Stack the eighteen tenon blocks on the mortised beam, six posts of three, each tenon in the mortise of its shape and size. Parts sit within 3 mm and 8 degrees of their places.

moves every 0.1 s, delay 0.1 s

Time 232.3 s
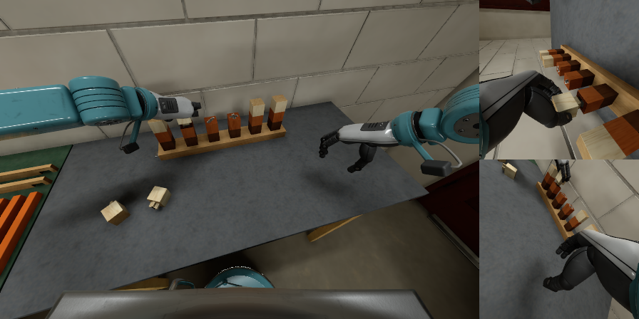C553 R567587313500600501427500569059t515510624i521584625m504584625e636548247 L460578348479566572404499473034t515478624i521429625m504429625e383538274

L499505501
L500505500
L500506500
L500507500
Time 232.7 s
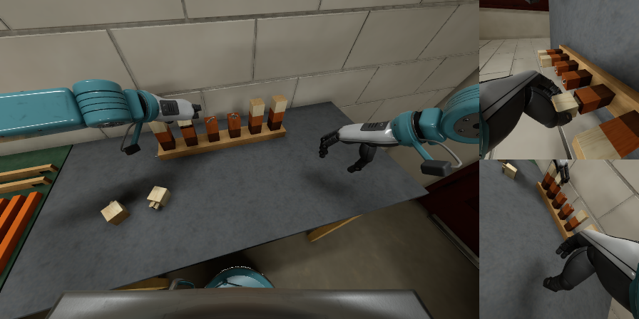C553 R567587313500600501427500569059t515510624i521584625m504584625e636548247 L459580349479567572404499473034t515478624i521429625m504429625e383538274

L500507500
L500507500
L500505500
hold
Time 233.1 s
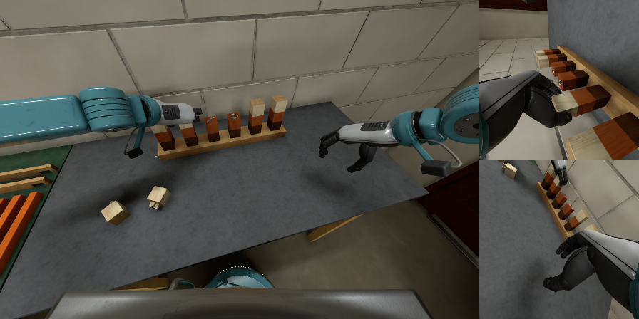C553 R567587313500600501427500569059t515510624i521584625m504584625e636548247 L459583349479566572404499473034t515478624i521429625m504429625e384540274

hold
R492502507497503502500 L500501500t502480495i499513496m501507498
R483503513494507506500 Lt501493499i500504499m500502499
R473505521490512512500e488517529 Lt500501500i500499500m500499500
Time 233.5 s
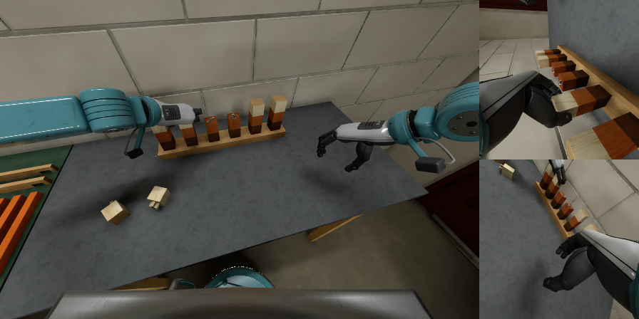C553 R564588315496600496431500572059t515510624i521584625m504584625e634552251 L459583349479566572404499473035t515479624i520429625m504429625e383540274

R468506525487517517500 L500500500t500501500m500499500
R465506527485521521500 Lt500501500i500498500m500498500
R464507527486522524500 L500498499t500502500i500498500m500498500
R465508526488521524500 L502491493t500505500i500494500m500494500
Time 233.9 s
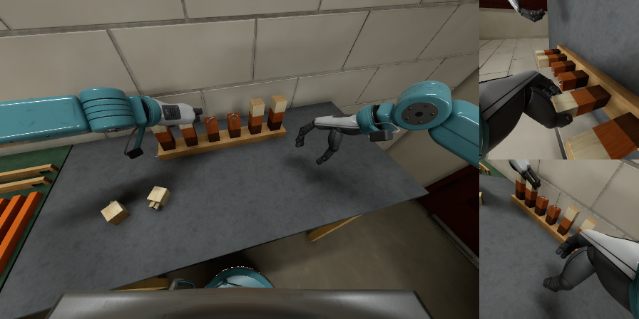C553 R550590324469594482450500587059t515510624i521584625m504584625e629558261 L459583349479567572404499473039t514481624i521427625m504427625e384540274

R468508523491519522500 L502485485t501506500i500493500m500494500
R473506518495514517500 L493486472495497499500t501504500
R480504513498509511500 L481491461489494496500e483489474
R489502507 L470498456481490493500
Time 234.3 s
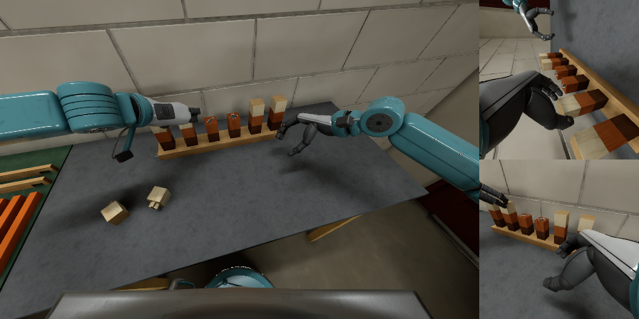C553 R536592333441578482472500596059t515510624i521584625m504584625e623567266 L458578340478570568405499470051t515486624i521420625m504421625e381538271

L462505456474486490500t500502500i500498500m501498500
L459510458470484487500t500504500i500496500m501495500
R500500500500500500500 L459513459470483485500
L458515461471483483500m500497500
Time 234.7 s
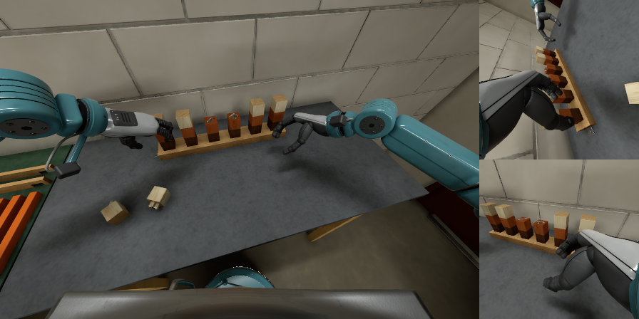C553 R534592334438577484474500597059t515510624i521584625m504584625e621569267 L442581320481592534412500452056t515488624i521418625m504418625e372536254

L457517461472483481500
L456520461473483479500
L457523460475484479500
L462525463480487482500
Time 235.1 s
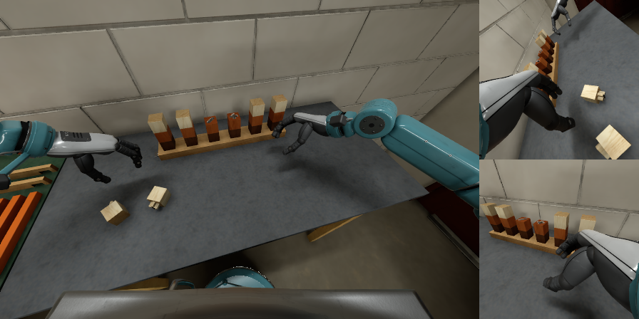C553 R534592334438577483474500597059t515510624i521584625m504584625e621569268 L426589302506600494426500432059t515490624i521416625m504416625e367541231

L469524468486490486500
L479518477492494492500
L488512486496497497500e502504486
L495507494
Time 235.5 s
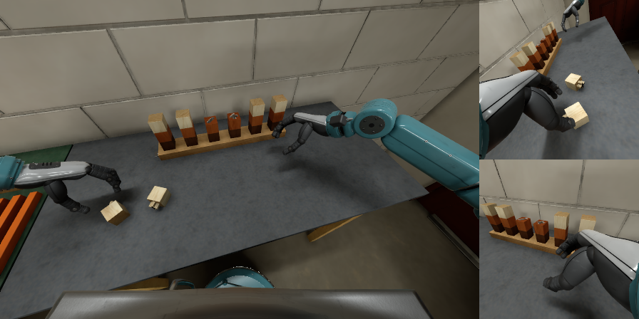C553 R534592334438577483474500597059t515510624i521584625m504584625e621569268 L415597289526594479436500424059t515490624i521416625m504416625e368542215

hold
L500500500500500500500
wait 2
L502508498t500496500i500503500m500503500
L504516497t500494500i500505500m500505500
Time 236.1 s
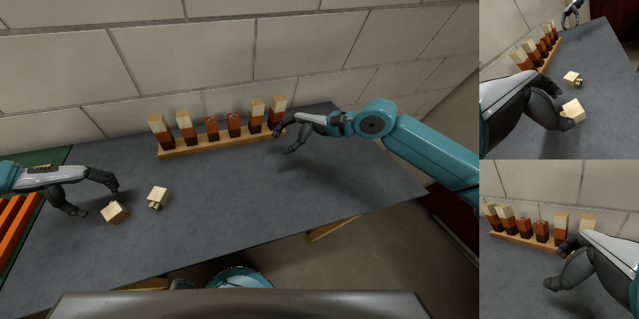C553 R534592334438577483474500597059t515510624i521584625m504584625e621569267 L414598288526594478436500423059t515490624i521416625m504416625e368543213

L506521496
L506522496t500495500i500505500m500505500
L505519496t500496500i500505500m500505500
L503515496i500505500m500505500
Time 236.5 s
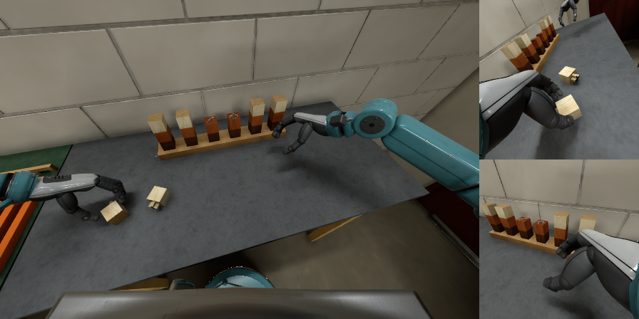C553 R534592334438577483474500597059t515510624i521584625m504584625e621569267 L417606286526594478436500423048t515484624i521421625m504421625e368543214

L501508498t500497500i500505500m500505500
Lt500496500i500505500m500505500
L500500500i500505500m500505500
L500499500t500501500i500502500m500505500
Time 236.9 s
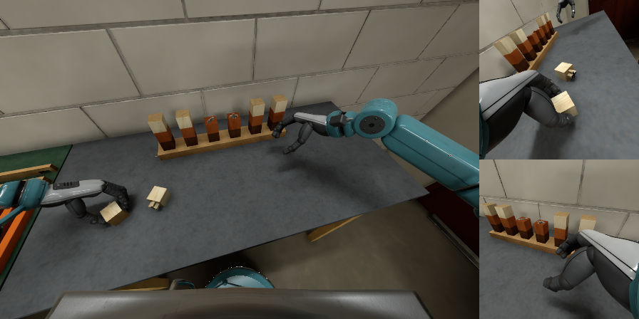C553 R534592334438577483474500597059t515510624i521584625m504584625e621569267 L417610285526594478436500423038t515481624i521428625m504428625e368543214

L500496500t500491499i500505499m500502500
L500492500t501481495i500511497m500504498
L500487501t502472492i500515495m500506497
L500483500t502474493i500515496m500507497
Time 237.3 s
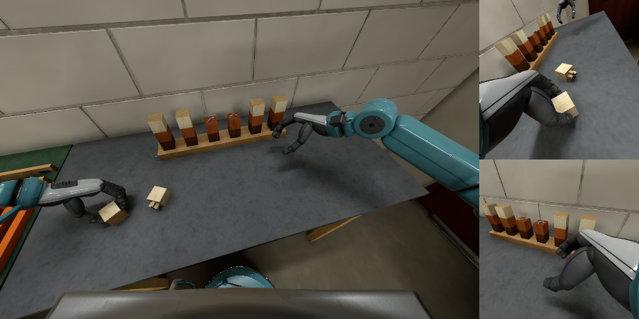C553 R534592334438577483474500597059t515510624i521584625m504584625e621569267 L417609285526594478436500423036t515480624i521429625m504429625e368543214

L500483500t502474493i499517495m500510497
L500486500
hold
L500497500
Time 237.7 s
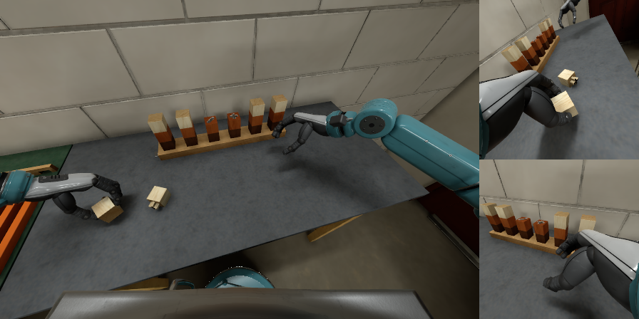C553 R534592334438577483474500597059t515510624i521584625m504584625e621569268 L417602285526594478436500423035t515478624i521429625m504429625e369542212

hold
hold
L507496506
L516491512500499499500
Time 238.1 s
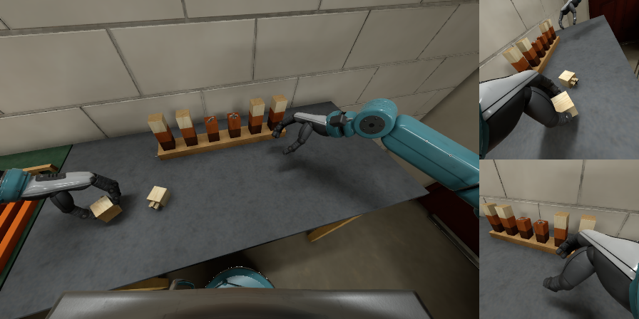C553 R534592334438577483474500597059t515510624i521584625m504584625e621569268 L417601286526594478436500423035t515478624i520429625m504429625e368542213

L527488520500496500500
L535487526500493500500
L544490531500489500500
L549493532500485501500
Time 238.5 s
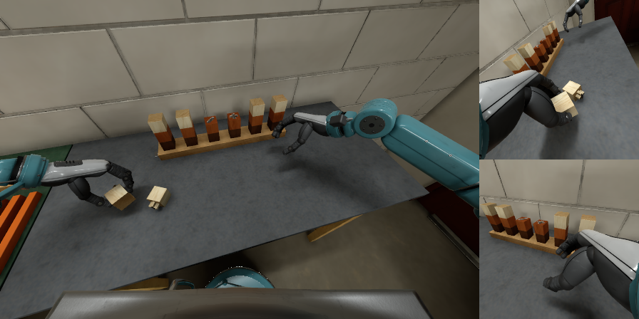C553 R534592334438577483474500597059t515510624i521584625m504584625e621569268 L428597293527594479440500420035t515478624i520429625m504429625e367542222

L553496531501483501500e504497555
L555498529501482500500e511495561
L556501527501481500500
L556504525501479501500
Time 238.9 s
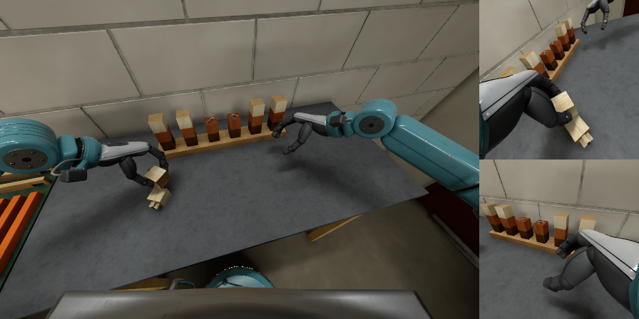C553 R534593334438577483474500597059t515510624i521584625m504584625e621569268 L449595307530594486460499408034t515478624i520429625m504429625e369541245

L557506524501478501500
L558507523501478500500
L558508521501479500500e560512566
L558509520501479501500e569511559
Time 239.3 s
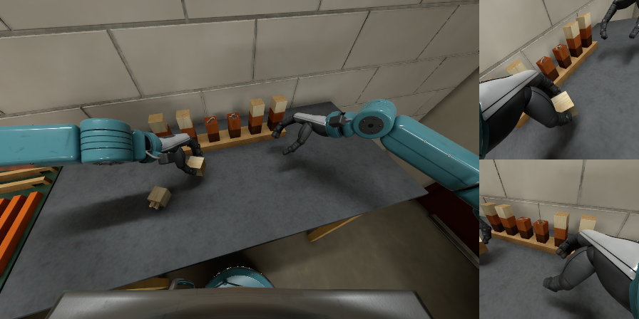C553 R534593334439577483474500597059t515510624i521584625m504584625e621569268 L477598319532595496493499400034t515478624i520429625m504429625e391545282

L558511519501480501500e574512549
L558513517501482501500e575514538
L554515515501486501500e569514526
L546515513501489501500
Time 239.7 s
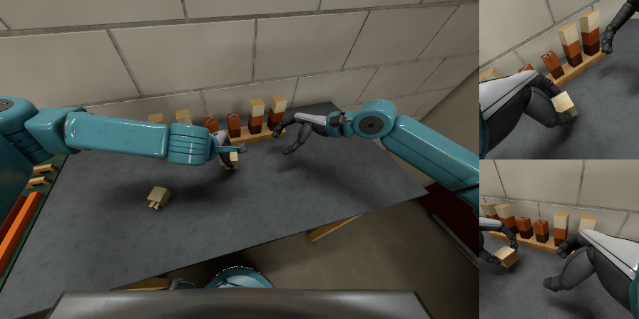C553 R534593334439577483474500597059t515510624i521584625m504584625e621569268 L501603327531595505519499402034t515478624i520429625m504429625e421550299

L529516508
L513516504
L503513502500499500500
L500508501
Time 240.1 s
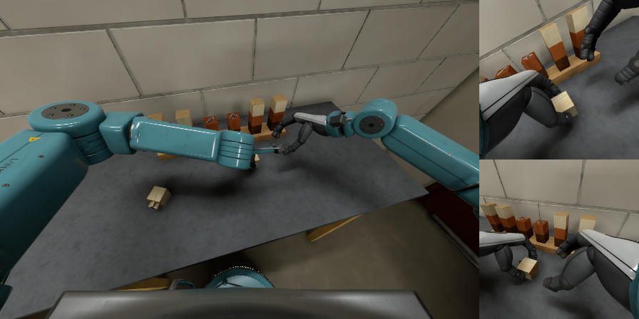C553 R534592334438577483474500597059t515510624i521584625m504584625e621569268 L512608330530595508526500404034t515478624i520429625m504429625e431554301

hold
hold
hold
hold
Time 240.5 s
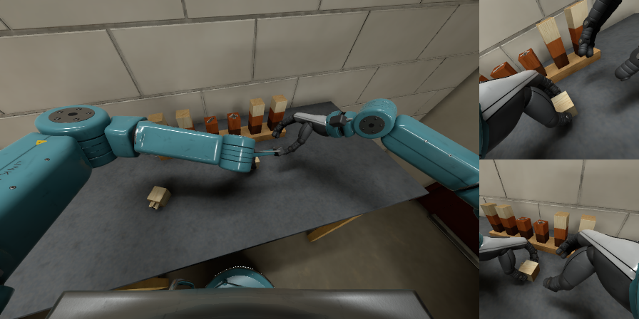C553 R534592334438577483474500597059t515510624i521584625m504584625e621569268 L512610330530595508527500404034t515478624i520429625m504429625e432555301

hold
L499501500
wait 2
Lt501487498i500509499m500505499
L499500500t499500500i500501500m500501500
Lt500501500i500499500m500499500
R499500500 L500500500t500501500i500498500m500498500
R492504499 L500499500t500501500i500498500m500497500
R484509499 L500497500t500502500i500497500m500497500
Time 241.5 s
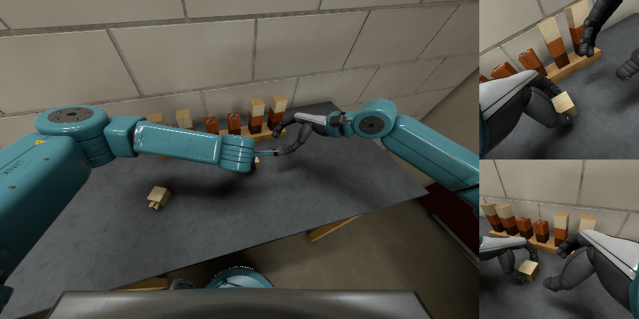C553 R534593334438577484474500597059t515510624i521584625m504584625e621569268 L512610330530595508527499404039t515481624i521427625m504427625e432555301

R476515498 L497489500t500507500i500493500m500494500
R473517497 L492480498500502500500t500505500i500494500
R478515497 L478476494500509499500m500496500e468481496
R486510498 L465477489500517498500
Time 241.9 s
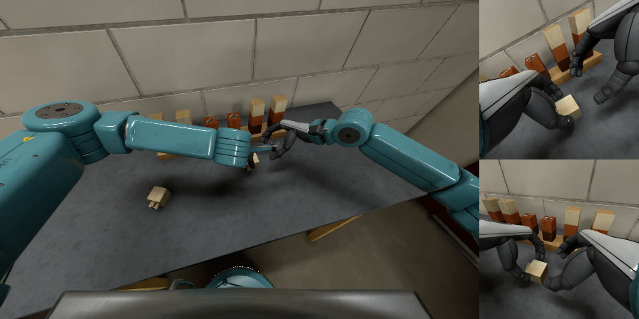C553 R523599333438577483474500597059t515510624i521584625m504584625e615575271 L507603328531595507522500402051t515486624i521421625m504421625e425550300

R493505499 L459482487500527498500
R498502499 L460489488499533497500t500502500i500498500m500498500
L467493490499532497500t500504500i501495500m500496500e443487467
L474496492499526497500m500496500e460488472
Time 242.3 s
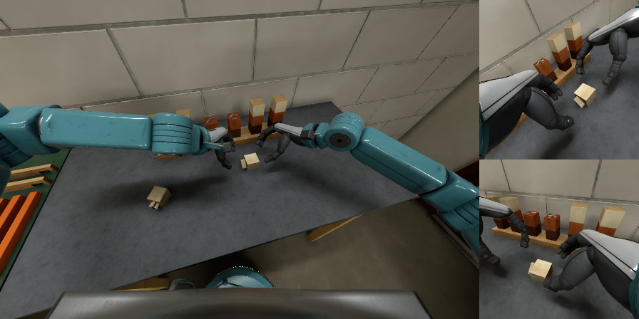C553 R522601333438577483474500597059t515510624i521584625m504584625e614576272 L493598324534594494486499401053t515487624i521420625m504420625e404546292

L482497495499518497500e475491480
L489498498500512498500i500499500
L495499499500506499500
hold
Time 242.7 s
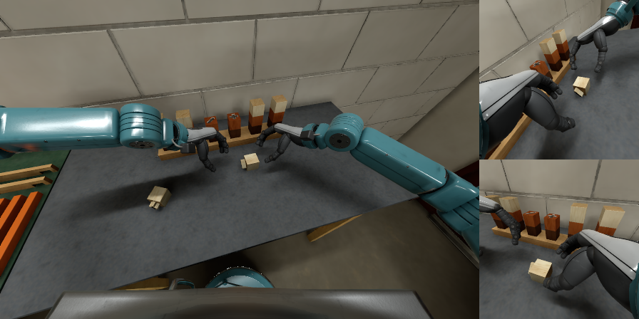C553 R522601333438577483474500597059t515510624i521584625m504584625e614576271 L486597321534593486461500408059t515490624i521416625m504416625e391542282

hold
hold
R495507499t500506500i500495500m500495500 L491500497499505500500
R490514497 L483500494499511499500
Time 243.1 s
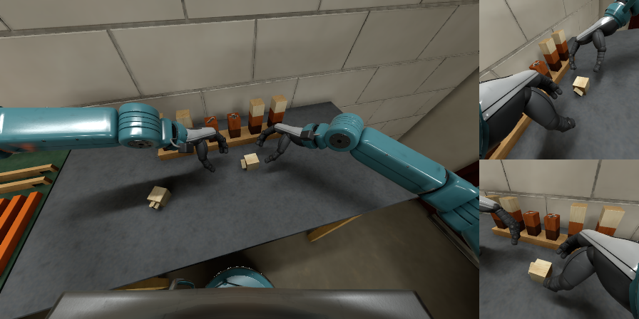C553 R522601333438577484474500597059t515510624i521584625m504584625e614576271 L486597321534593485461500408059t515490624i521416625m504416625e391542282

R486518495500499501500t500506500i500495500m500495500 L476500493499518499500
R486517496t500505500i500495500m500495500 L475499493499524498500
R489515497i500495500m500495500 L475498493498527498500e488506486
R491512497t500504500i500495500m500495500 L475498493498529498500e493514491
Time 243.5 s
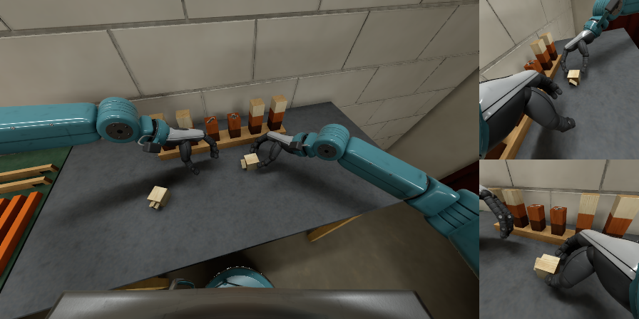C553 R516609331438576483473500596044t515517624i521576626m504576625e610581271 L475597317529592472433499426059t515490624i521416625m504416625e384541274

R493509498t500504500i500495500m500495500 L474498492497532498500
Rt500504500i500494500m500495500 L473498491497535498500
R499501500t500504500i500494500m500495500 L472499489497537498500
Rt500503499i500498499m500499499 L471501488496537498500
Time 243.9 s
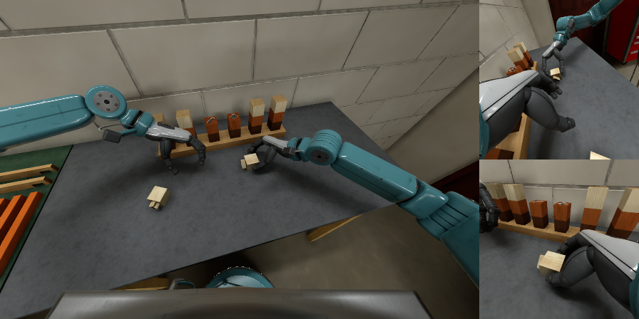C553 R514611330438576483473500596037t515519625i521571626m504571626e609583271 L463596313515590458406500466059t515490624i521416625m504416625e384546275

R500499499t501514497i500493498m500497498 L470503487496536499500
R500496499t502523494i499487496m500494497 L470505486496534501500e512502513
R501490500t502526493i499484496m500492498 L473507485497528501500e509500510
R501485501i499483495m500491497 L478509487498519501500
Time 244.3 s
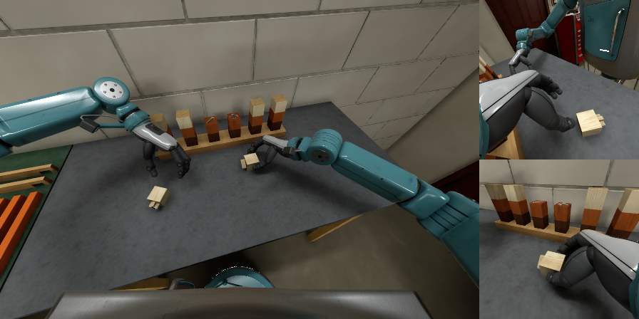C553 R514610330438576483473500596035t515521624i521571625m504571625e609582271 L451597307497588452400501508059t515490624i521416625m504416625e388548278

R500483500 L484509490498511501500
R499484500t503525493 L492505495
R500488500m501491498
R500494500500499500500 L500500500500500501500
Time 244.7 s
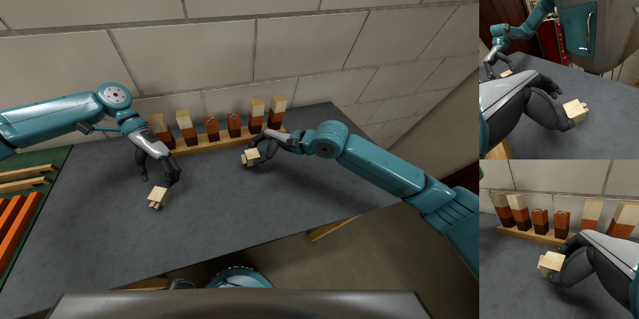C553 R514604330438576483473500596034t515521624i521570625m504571625e610580273 L445600304490587451402501522059t515490624i521416625m504416625e388549279

R500498500
hold
hold
R496490503501498498500
R491479506502495495500
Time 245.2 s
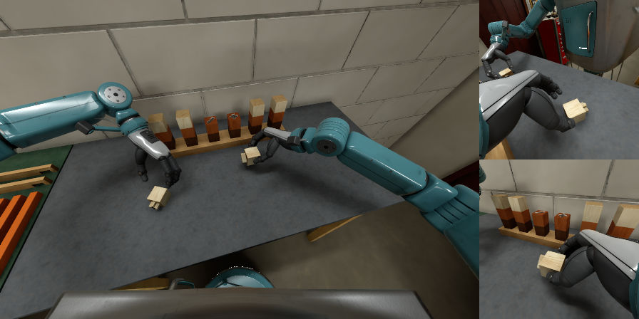C553 R514602330438577482472500596034t515521624i521570625m504571625e609579275 L445600304489587451402500522059t515490624i521416625m504416625e388549279

R485471510504488488500
R480468512507481482500
R477468514511477479500
R477472513513475479500
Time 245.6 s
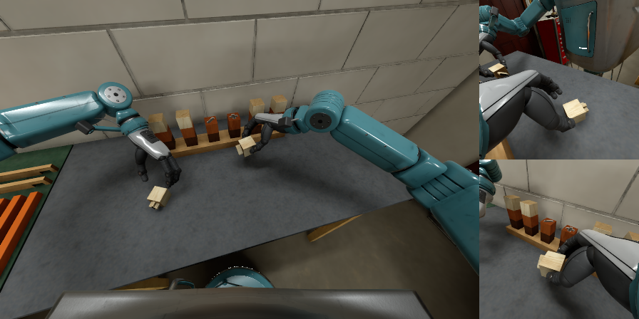C553 R509592334454586479457499590034t515521624i521570625m504571625e602571286 L445600304489587451402500522059t515490624i521416625m504416625e388549279

R477476512516474479500
R478480511518474481500e466466523
R479482510519474483500
R481484509521474485500
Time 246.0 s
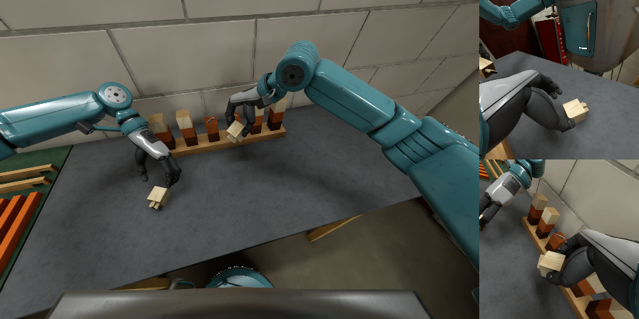C553 R500582339489599489426499567034t515521624i521570625m504571625e586557298 L445600304489587451402500522059t515490624i521416625m504416625e388549279

R481486508523474487500
R481488508524474489500
R481490508525474491500
R483492509525474494500
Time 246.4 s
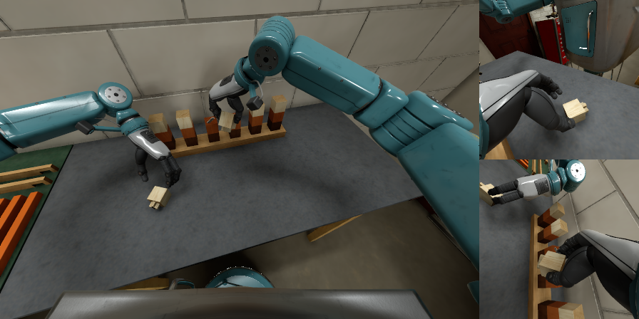C553 R493576344507597521406499534034t515521624i521570625m504571625e577549302 L445600304489587451402500522059t515490624i521416625m504416625e388549279

R483494509526474496500
R483497509526474499500
R483501510524476501500
R485505511521479502500t501525493
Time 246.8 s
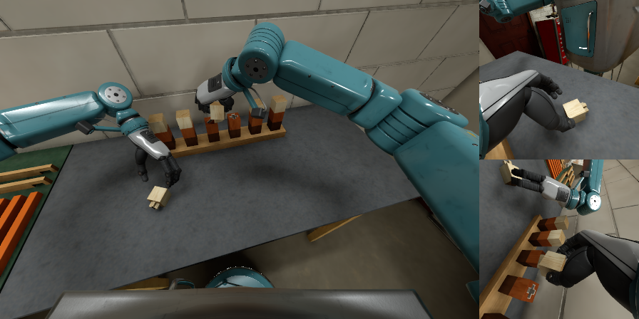C553 R485573349498582557400500496034t515521624i521570625m504571625e575549302 L445600304489587451402500522059t515490624i521416625m504416625e388549279

R488509510515485502500
R491512507509491502500
R495510503
R498507501
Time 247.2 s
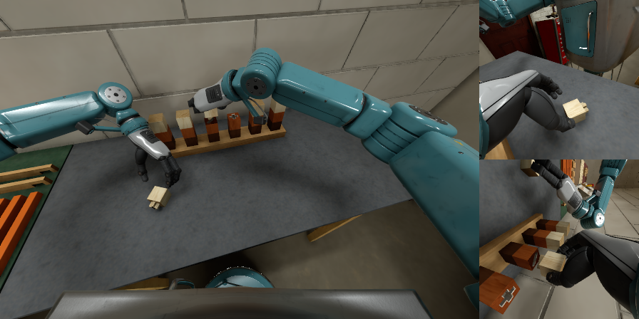C553 R479576354481567572404500474034t515521624i521570625m504571625e576555301 L445600304489587451402500522059t515490624i521416625m504416625e388549279

hold
hold
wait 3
R500501500
R500503499501499500500
